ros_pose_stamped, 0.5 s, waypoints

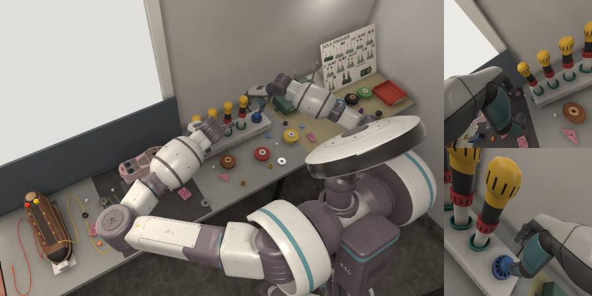R 819 -283 121, 1 0 -100, 95 30 1, 56, tips 21 20 153, 34 96 154, 9 96 154. L 658 122 262, 0 0 -100, -100 -10 0, 35, tips 24 -20 139, 23 -96 141, 9 -54 93. Base. Camera -110 476 1403, 50 -30 -81, -51 -86 1
right_pose: {position: {x: 0.8191, y: -0.2833, z: 0.1206}, orientation: {x: 0.591, y: 0.806, z: 0.001, w: 0.003}}
right_gripper: {position: 0.0557}
right_thumb: {thumb_x: 0.0210, thumb_y: 0.0201, thumb_z: 0.1533}
right_index: {index_x: 0.0337, index_y: 0.0962, index_z: 0.1544}
right_middle: {middle_x: 0.0088, middle_y: 0.0962, middle_z: 0.1541}
left_pose: {position: {x: 0.6577, y: 0.1223, z: 0.2618}, orientation: {x: 0.741, y: -0.672, z: 0.002, w: 0.002}}
left_gripper: {position: 0.0348}
left_thumb: {thumb_x: 0.0236, thumb_y: -0.0201, thumb_z: 0.1393}
left_index: {index_x: 0.0232, index_y: -0.0961, index_z: 0.1413}
left_middle: {middle_x: 0.0089, middle_y: -0.0544, middle_z: 0.0926}
base: {forward: 0.0000, left: 0.0000, turn_left: 0.000}

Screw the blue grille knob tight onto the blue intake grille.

right_pose: {position: {x: 0.7965, y: -0.2813, z: 0.1207}, orientation: {x: 0.591, y: 0.807, z: 0.001, w: 0.001}}
right_gripper: {position: 0.0562}
right_thumb: {thumb_x: 0.0212, thumb_y: 0.0196, thumb_z: 0.1533}
right_index: {index_x: 0.0337, index_y: 0.0963, index_z: 0.1544}
left_pose: {position: {x: 0.6579, y: 0.1223, z: 0.2624}, orientation: {x: 0.741, y: -0.672, z: 0.002, w: 0.001}}
left_gripper: {position: 0.0350}
left_thumb: {thumb_x: 0.0235, thumb_y: -0.0200, thumb_z: 0.1393}
left_index: {index_x: 0.0227, index_y: -0.0965, index_z: 0.1412}
left_middle: {middle_x: 0.0089, middle_y: -0.0548, middle_z: 0.0922}
base: {forward: 0.0001, left: 0.0000, turn_left: 0.000}
